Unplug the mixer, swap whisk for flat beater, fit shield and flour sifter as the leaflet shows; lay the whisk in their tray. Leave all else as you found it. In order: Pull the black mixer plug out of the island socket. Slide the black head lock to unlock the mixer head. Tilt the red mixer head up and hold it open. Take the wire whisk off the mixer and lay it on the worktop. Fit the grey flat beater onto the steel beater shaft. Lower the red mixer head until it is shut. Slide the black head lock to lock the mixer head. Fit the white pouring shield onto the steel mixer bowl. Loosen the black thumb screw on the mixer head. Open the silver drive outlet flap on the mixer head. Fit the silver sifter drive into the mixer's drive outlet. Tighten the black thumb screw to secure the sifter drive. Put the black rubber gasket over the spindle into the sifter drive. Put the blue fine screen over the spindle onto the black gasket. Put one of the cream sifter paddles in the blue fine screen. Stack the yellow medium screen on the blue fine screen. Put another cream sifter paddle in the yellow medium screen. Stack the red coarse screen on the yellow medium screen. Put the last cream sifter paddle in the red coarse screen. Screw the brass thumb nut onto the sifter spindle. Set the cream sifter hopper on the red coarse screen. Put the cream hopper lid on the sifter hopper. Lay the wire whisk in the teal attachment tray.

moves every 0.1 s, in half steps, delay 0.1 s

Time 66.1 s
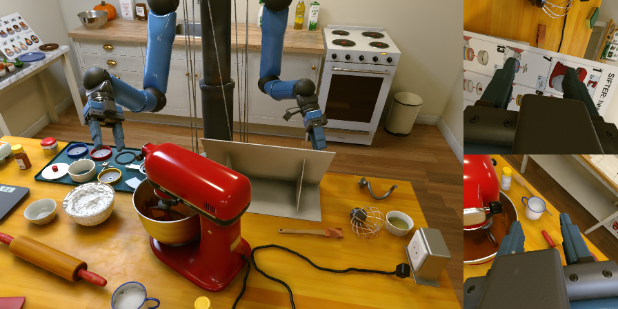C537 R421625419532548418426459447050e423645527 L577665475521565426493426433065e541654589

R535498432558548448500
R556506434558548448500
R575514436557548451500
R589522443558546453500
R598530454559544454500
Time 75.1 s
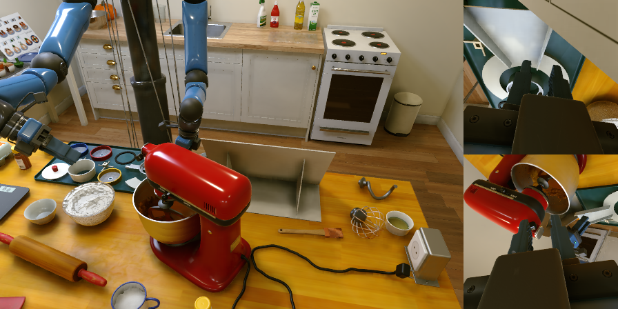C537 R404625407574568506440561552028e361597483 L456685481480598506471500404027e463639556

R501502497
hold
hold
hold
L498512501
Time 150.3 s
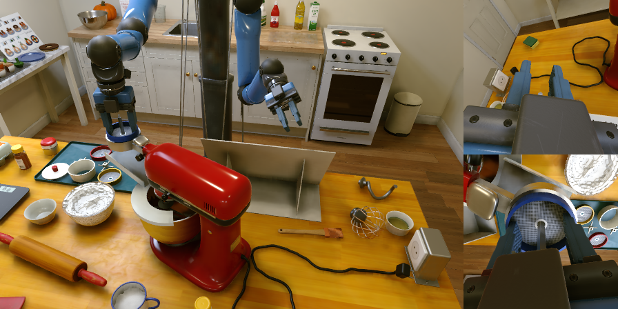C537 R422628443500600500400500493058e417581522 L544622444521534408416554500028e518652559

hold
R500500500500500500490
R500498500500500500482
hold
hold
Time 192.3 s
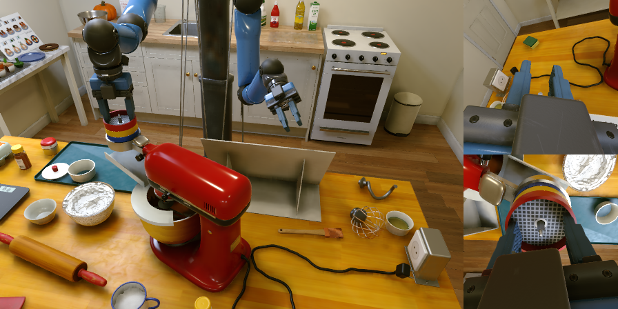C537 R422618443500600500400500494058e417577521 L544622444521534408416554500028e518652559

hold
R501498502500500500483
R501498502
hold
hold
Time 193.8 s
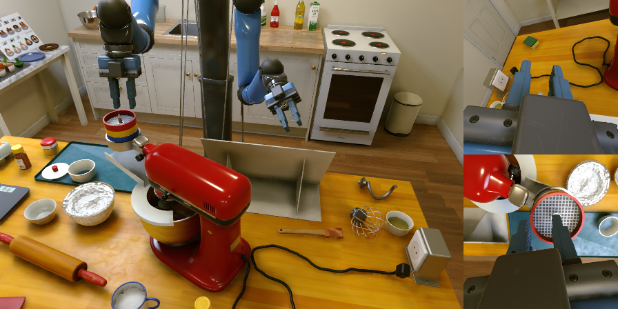C537 R432607442498596473400497497031e424591525 L544622444521534408416554500028e518652558

R563530542471506498500
R562558566479506496500
R553578579487506495500
R540588581496504495500
R529596581504504494500
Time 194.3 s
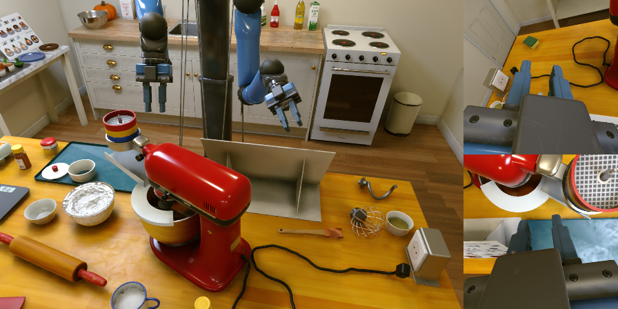C537 R447622459499590456400501503031e430621543 L544622444521534408416554500028e518652558

R525600581508504494500
R519600581512504497500
R516602580514504498500
R514602581516504497500
R513600584516504497500
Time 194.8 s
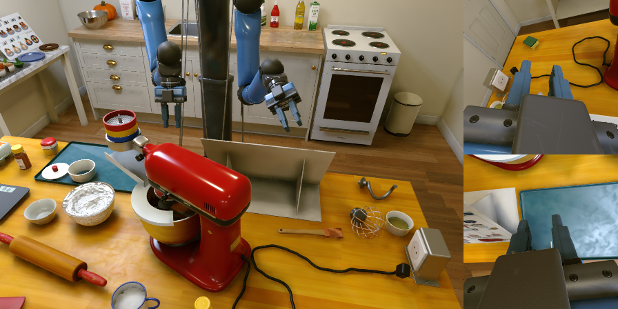C537 R451647479501594465400503507031e429636560 L544622444521534408416554501028e518652558

R511600583519504498500
R511602583522504499500
R510602581524504500500
R509604579524506500500
R510606572524506500500
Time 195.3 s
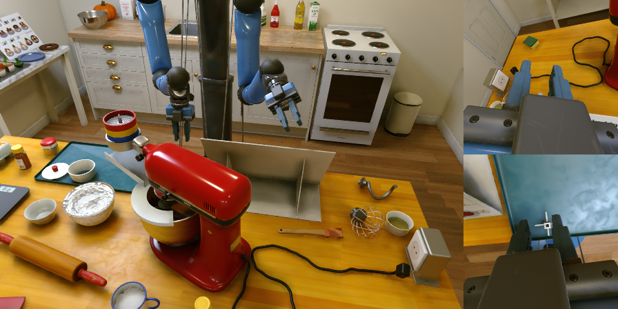C537 R454678504500599485401502512031e424648581 L544622444521534408416554500028e518652558

R509606564524506500500
R504586544520506500500
R502560525513504499500
R501530508
R501510502
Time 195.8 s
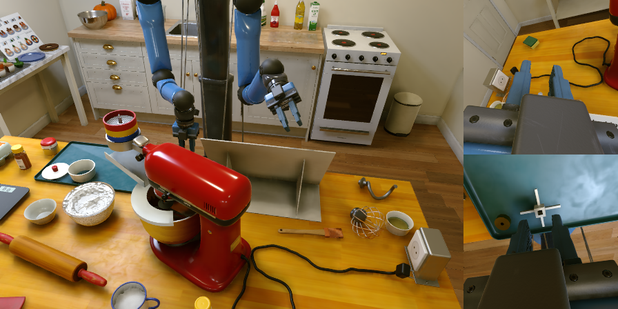C537 R455698514500600500401500517031e423650586 L544622444521534408416554500028e518652558

R500500500
hold
R500500500
R500514500
R500530500
R500540500
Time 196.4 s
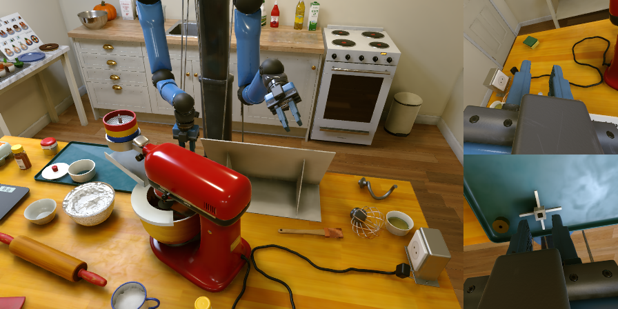C537 R455702514500600500401500517031e422650586 L544622444521534408416554500028e518652559

R502540499
R500528500
R500514500
R500506500
hold
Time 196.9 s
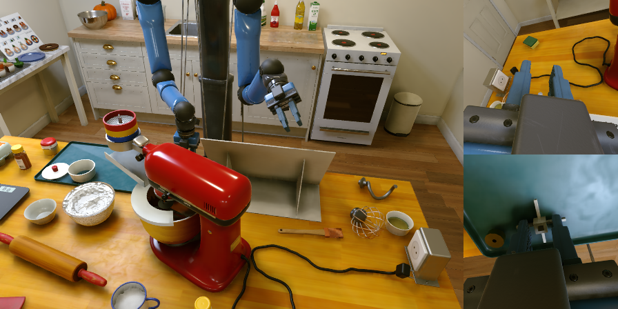C537 R455708514500600500401500517031e422650587 L544622444521534408416554500028e518652559

hold
R500498500500500500470
hold
R500500500
hold
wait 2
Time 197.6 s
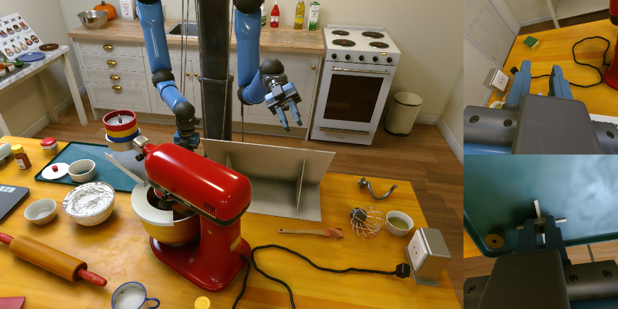C537 R455708514500600500401500517015e422650586 L544622444521534408416554500028e518652559

R500498500
R500482500
R499458498
R499428487497502499500
R500404471493506499500
R500394450487508501500
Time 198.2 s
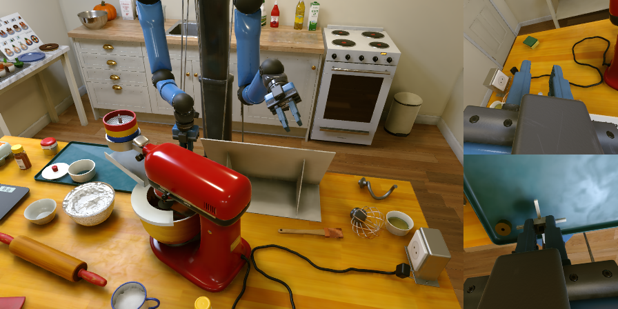C537 R455694511501600497402501519015e423649584 L544622445521534408416554500028e518652559

R498396431483510501500
R497400420482512499500
R495402415481510497500
R494404413481510497500
R495406415484510498500
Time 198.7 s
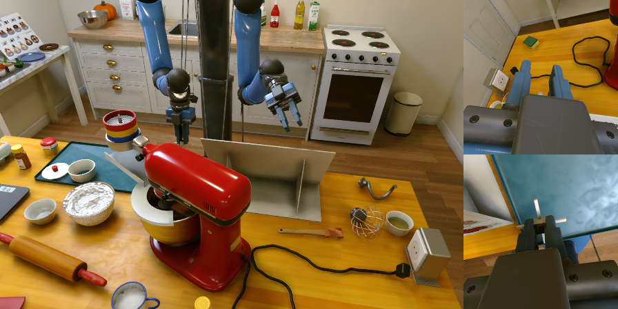C537 R455666489501598480404506527015e428642568 L544622444521534408416554500028e518652559

R493404416487510499500
R493404416487510499500
R493404416487510501500
R489404417490508502500
R487402421494508501500
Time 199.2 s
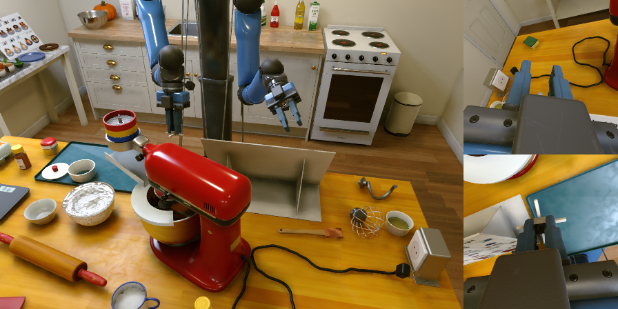C537 R453640466498595470407510535015e432626548 L544622444521534408416554500028e518652559

R483402422496510500500
R476402425498512501500
R467402430503512501500
R448408438509512500500
R433418447515512500500
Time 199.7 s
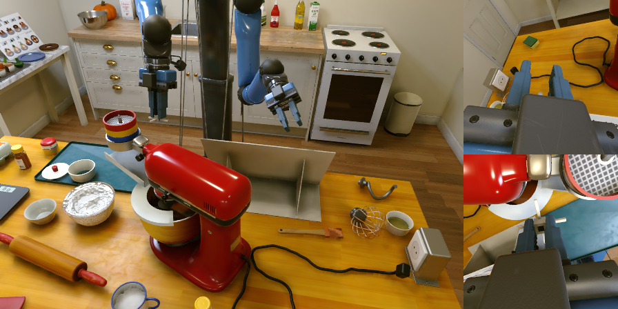C537 R445614446494596473411508545015e432598529 L544622444521534408416554500028e518652559

R418446468523512497500
R408474490527512492500
R416498502527510492500
R439514512525508491500
R467518515518506492500
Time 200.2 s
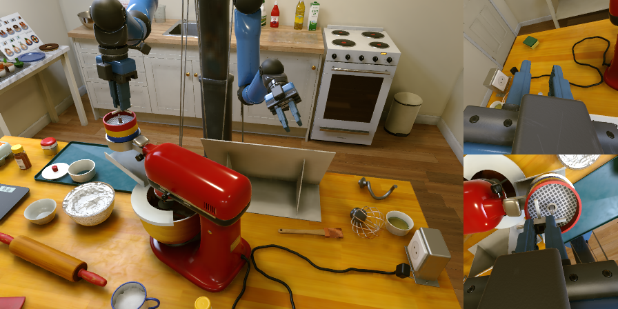C537 R424608442498600497416501555015e419572520 L544622444521534408416554500028e518652559

R489510509
hold
hold
hold
R500506500
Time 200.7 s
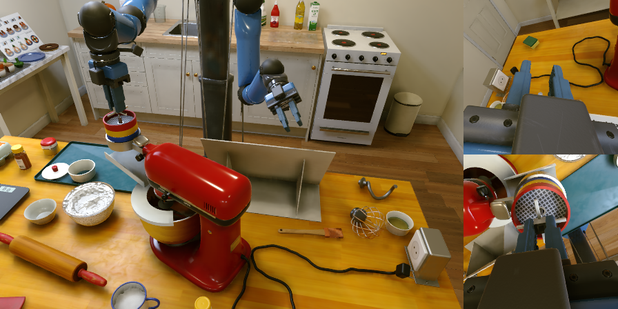C537 R423609443500600500417500556015e417571520 L544622444521534408416554500028e518652559

R500512500
R500518500
R500518500
R501518502
R501518502
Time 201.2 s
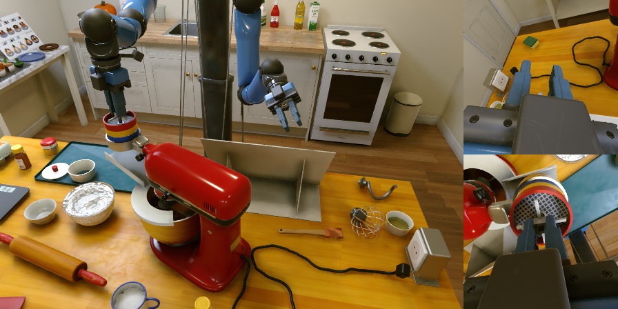C537 R423614443500600500417500556015e417574521 L544622444521534408416554501028e518652558

R501518502
R500516500
R500512500
R498508501
hold
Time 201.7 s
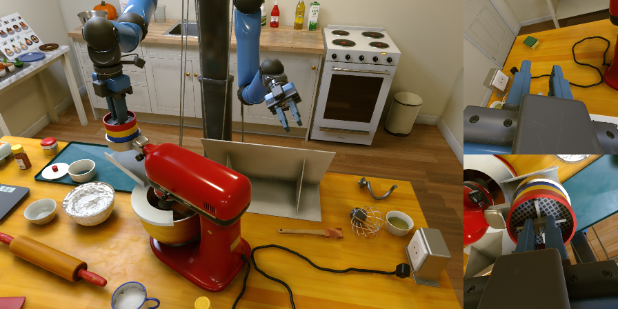C537 R423618443500600500417500556015e417577521 L544622444521534408416554500028e518652558

hold
hold
R500500500500500500516
hold
hold
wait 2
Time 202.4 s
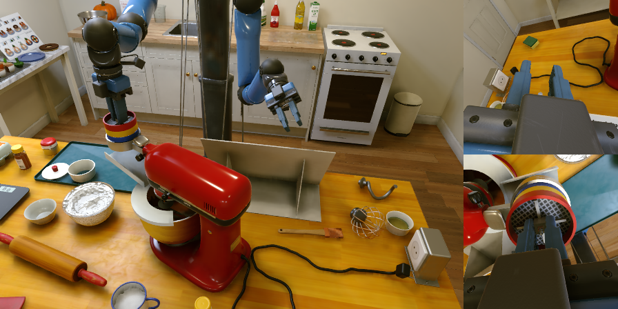C537 R422618443500600500417500556015e417577521 L544622444521534408416554500028e518652559

hold
R501488502
R501468502
R519452498496486502500
R552448494490460502500
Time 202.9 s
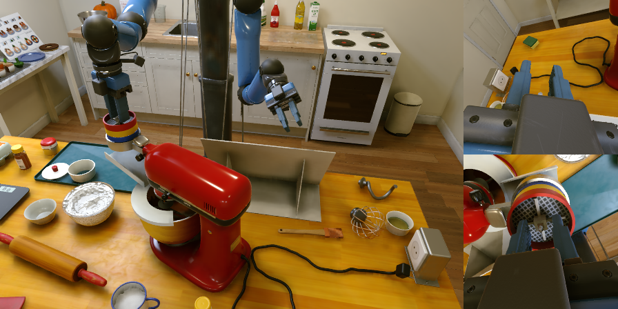C537 R423614443500600500416500555031e418574521 L544622444521534408416554500028e518652558

R584472498486442504500
R604512507485436505500
R607550518486438504500
R593574531490444502500
R572588545492448501500
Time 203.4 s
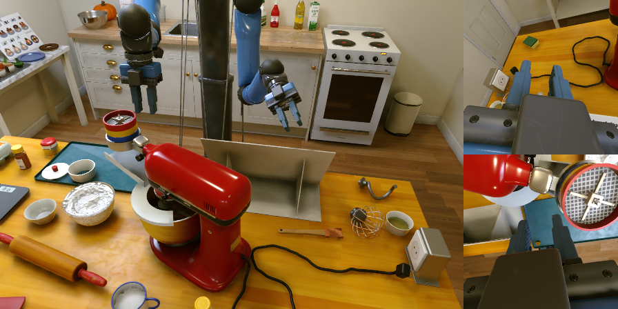C537 R447615445500599487400501504031e431590526 L545622444521534408416554500028e518652558

R556594556494452501500
R544596566496454502500
R539596573499456503500
R532596578500458504500
R529594581502460505500
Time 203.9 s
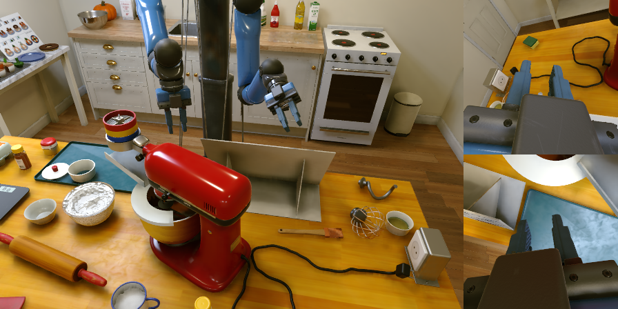C537 R461641463505599484408498460031e435619543 L544622444521534408416554501028e518652558

R527590584504460505500
R524588588506460504500
R522588589507460506500
R523588591508458508500
R521586591510456507500
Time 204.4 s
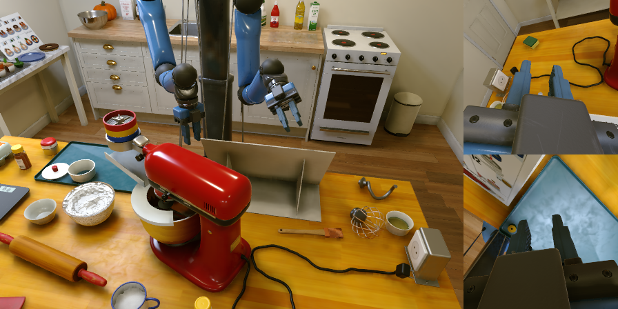C537 R467666486505599490430496428031e434637563 L544622444521534408416554501028e518652558

R520586590510456507500
R518592584509454505500
R513598579509450505500
R508588562507456506500
R504566538503468503500
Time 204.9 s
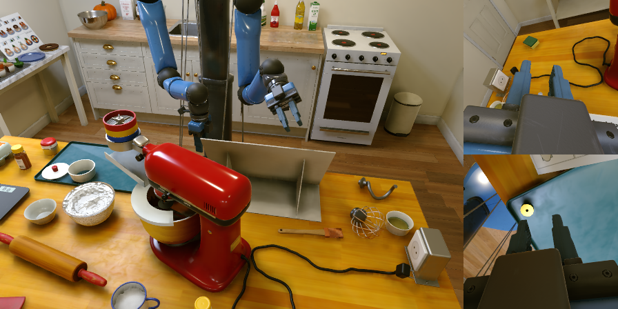C537 R471692509501600499468500405031e431646579 L544622444521534408416554500028e518652558

R503540516500480500500
hold
R500500500500498500500
hold
hold
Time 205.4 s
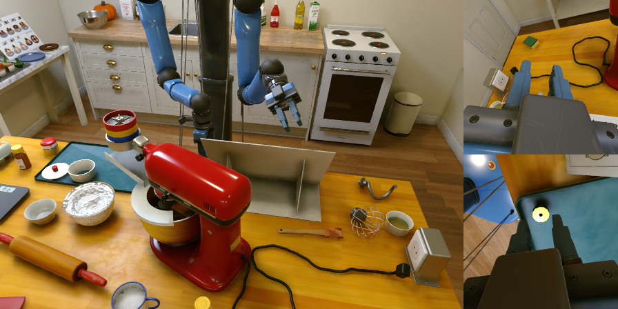C537 R472699513500600500481500402031e430647581 L544622444521534408416554500028e518652558

R500516500
R500534500
R500542500
R500538500
R500526500
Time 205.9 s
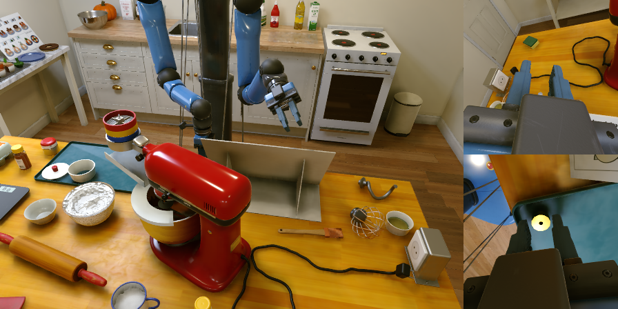C537 R472706513500600500481500402031e430647581 L544622444521534408416554500028e518652559

R500514500
hold
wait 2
R501500502500500500469
hold
R500500500
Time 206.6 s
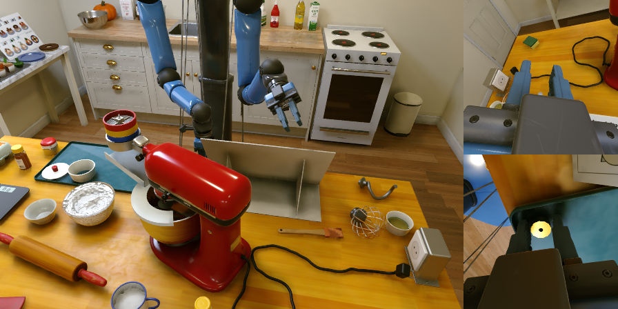C537 R472709513500600500481500402031e430647581 L544622444521534408416554500028e518652559

hold
hold
hold
R498488501
R498468501
R499440492498492501500
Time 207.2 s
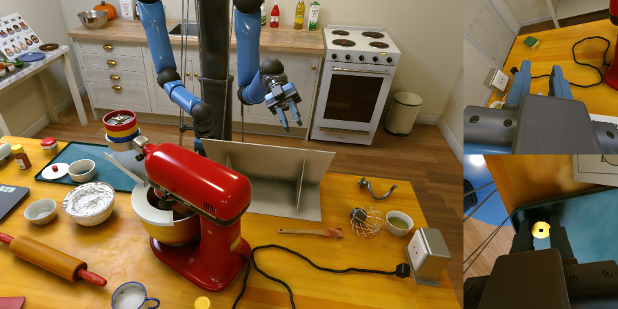C537 R472707513500600500481500402025e430647581 L544622444521534408416554500028e518652559

R496412476499476503500
R490396454496468502500
R484396435492466501500
R480400419488466503500
R477406414488468503500
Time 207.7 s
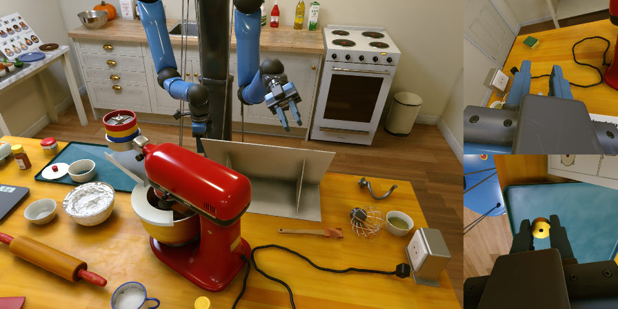C537 R469682501500600495505495400025e433642571 L544622445521534408416554500028e518652559

R476408412490470502500
R474408413490470502500
R474408413490470502500
R474408413490470502500
R473406416490470502500
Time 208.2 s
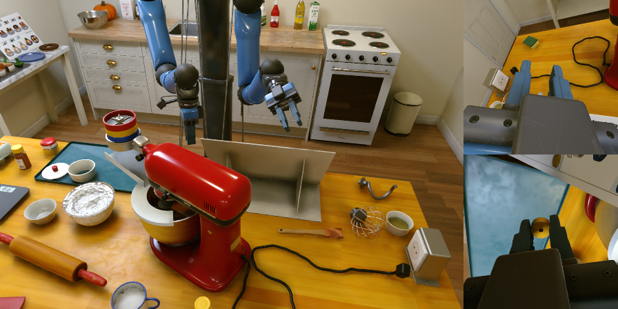C537 R463657477501599486534486407025e435628552 L544622444521534408416554500028e518652559

R471406419493470503500
R467404421495470504500
R464402424495470504500
R458402431498468505500
R452402436501466506500
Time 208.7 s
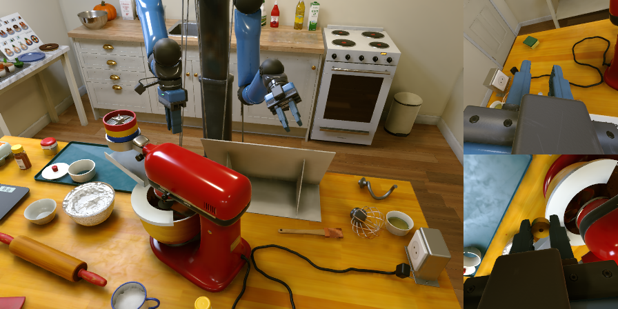C537 R455633457502598481557483420025e434611537 L544622444521534408416554500028e518652559

R440404444503464507500
R428408455507462506500
R412422469511456506500
R395440485517450508500
R404468501518452507500
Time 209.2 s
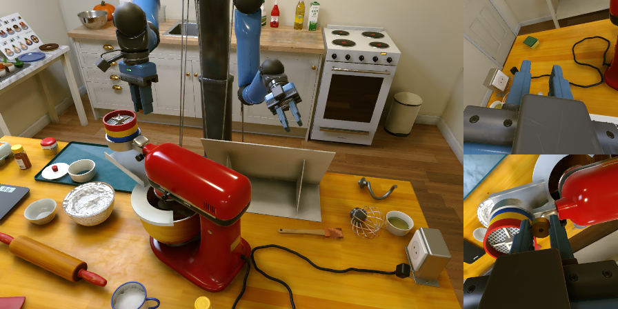C537 R435607442502599490586493449025e422575521 L544622444521534408416554500028e518652559

R436496509515460504500
R471510509510472502500
R493506503
hold
hold
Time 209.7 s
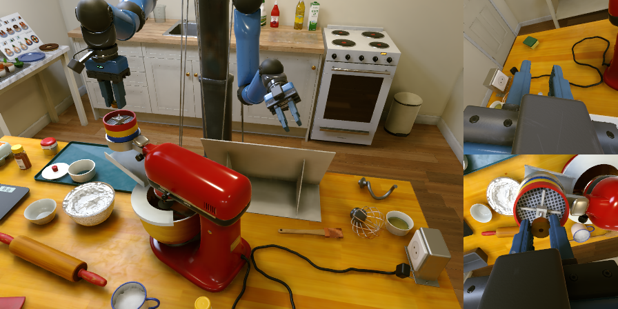C537 R422606443500600500596500473025e417568520 L544622444521534408416554500028e518652559

hold
hold
hold
hold
R500510500
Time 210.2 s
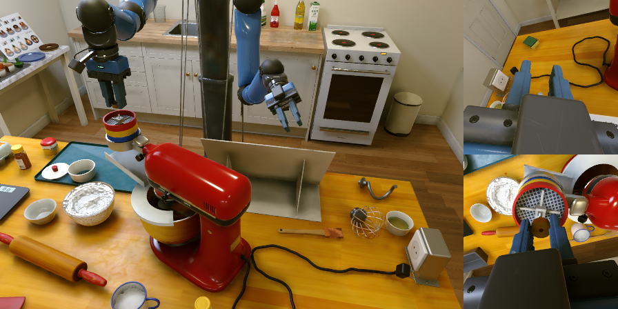C537 R422606443500600500596500473025e417568520 L544622444521534408416554500028e518652558

R500520500
R500522500
R498520501
R498516501
R498514501
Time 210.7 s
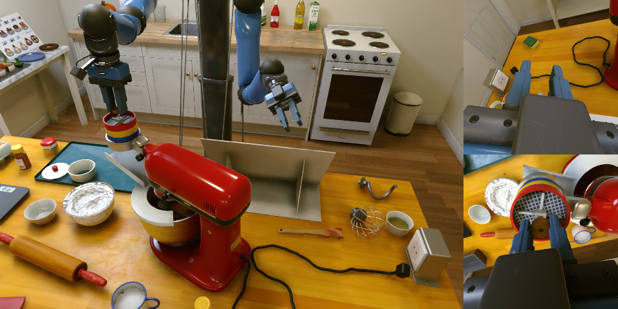C537 R422611443500600500596500473025e417572520 L544622444521534408416554500028e518652559

R500508500
R501506502
hold
hold
R500500500500544500500
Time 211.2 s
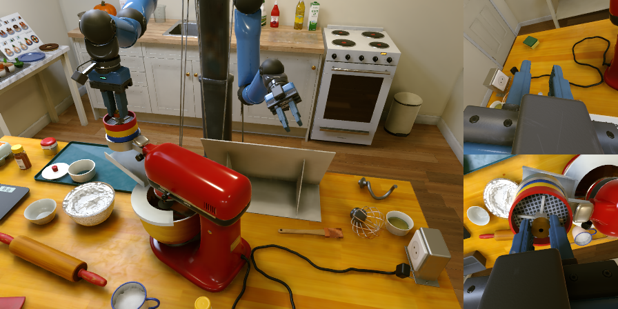C537 R422613443500600500596500473025e417573520 L544622444521534408416554500028e518652559

R500500500500588500500
R500502500500602500500
R500502500501602502500
R500502500500602500500
R500502500500604500500
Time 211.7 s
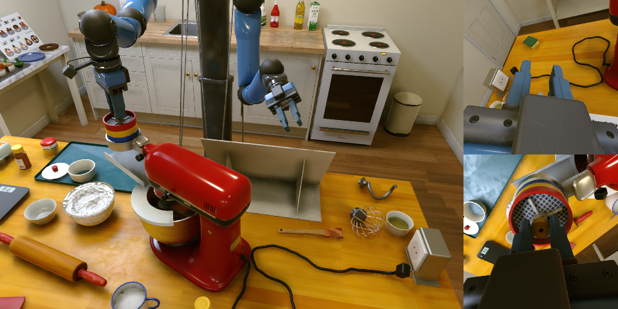C537 R422613443500600500547500412025e417573520 L544622445521534408416554500028e518652559

R500502500500604500500
R500502500500604500500
R500502500500604500500
R500502500500604500500
R500502500500602500500
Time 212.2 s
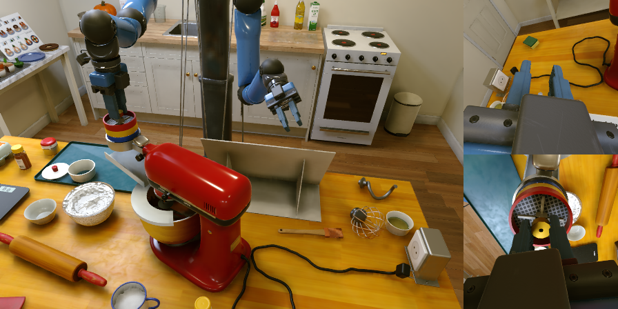C537 R422613443500600500452500412025e417573520 L544622445521534408416554500028e518652559

R500502500500602500500
R500502500500604500500
R500502500500604500500
R500502500500604500500
R500502500500604500500
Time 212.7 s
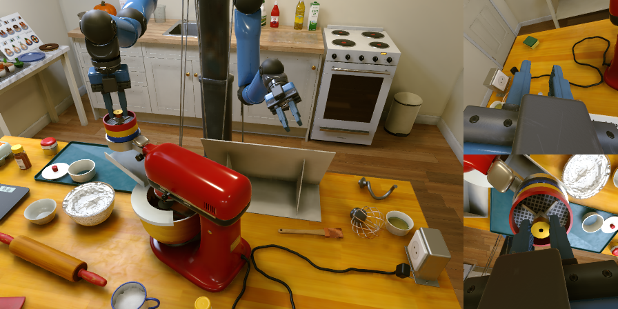C537 R422613443500600500400500491025e417573520 L544622444521534408416554500028e518652559

R500502500500604500500
R500502500500604500500
R500502500500602500500
R500502500500602500500
R500502500498604501500
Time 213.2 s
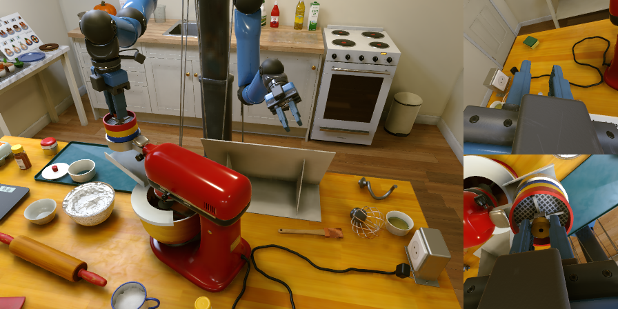C537 R422613443500600500430500571025e417573520 L544622444521534408416554500028e518652559

R498502501498604501500
R498502501500602500500
R498502501500604500500
R498504501500604500500
R498504501500604500500
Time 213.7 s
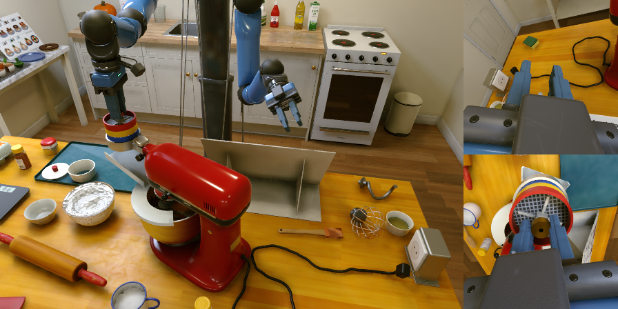C537 R422613443500600500530500595025e417573520 L544622444521534408416554500028e518652559

R498504501500604500500
R498504501500596500500
R498504501500560500500
R498504501500522500500
hold
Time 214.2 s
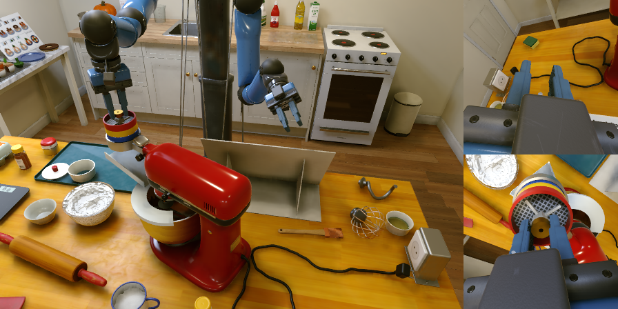C537 R422614443500600500587500549025e417573520 L544622444521534408416554500028e518652559

hold
R498500501500500500500
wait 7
R498498501500500500510
R498500501500500500506
hold
hold
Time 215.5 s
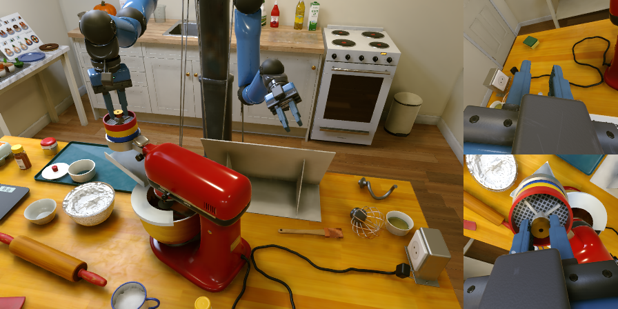C537 R422614443500600500588500548025e417573520 L544622444521534408416554500028e518652558

hold
hold
hold
R503500501500472500500
R501500502498430501500
